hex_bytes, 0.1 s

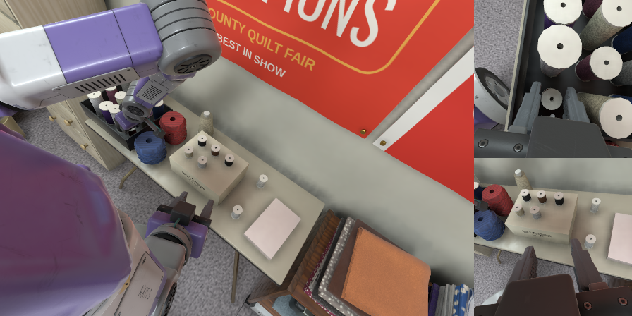R -20 458 193, 21 60 77, 97 0 -26, 48. L -271 613 520, -39 87 32, 63 0 77, 33. Camera 667, 12 81 57, 99 -15 0

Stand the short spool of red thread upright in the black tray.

8008008008008008007E28567FF775800800800A54
